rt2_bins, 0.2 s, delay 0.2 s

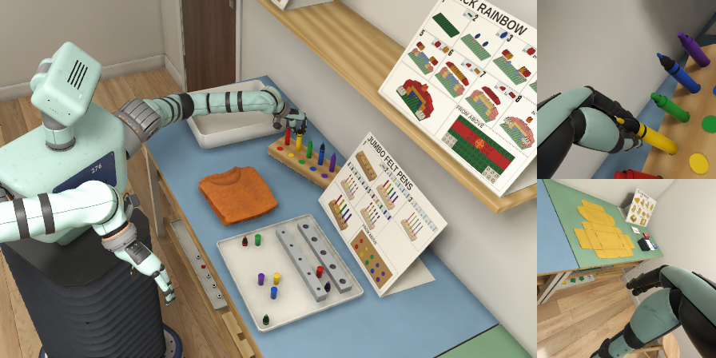R 478 -143 1187, 0 0 -100, 100 0 0, 81, tips 13 -10 103, 18 89 104, 3 90 105. L 246 776 908, 2 17 -99, -55 -82 -15, 6, tips 12 -33 105, 19 -56 108, 3 -46 106. Base. Camera 1005 -553 2064, -41 62 -67, 81 58 5

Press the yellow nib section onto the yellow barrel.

0 128 128 128 128 128 128 0 128 128 128 128 128 128 128 128 128 128 128 124 128 128 128 255 128 128 128 128 128 128 128 128 128 128 128 128
